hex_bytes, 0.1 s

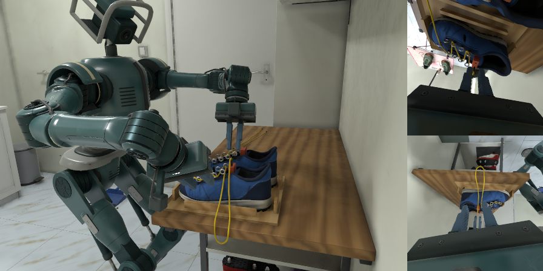R -14 264 599, 39 67 64, -92 30 25, 30. L 76 264 835, -11 88 -46, 97 -1 -25, 14. Base. Camera 435, -1 27 96, 100 3 0

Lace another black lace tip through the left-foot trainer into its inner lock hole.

800800800800800800B9D8547C17238008008008C1800800800
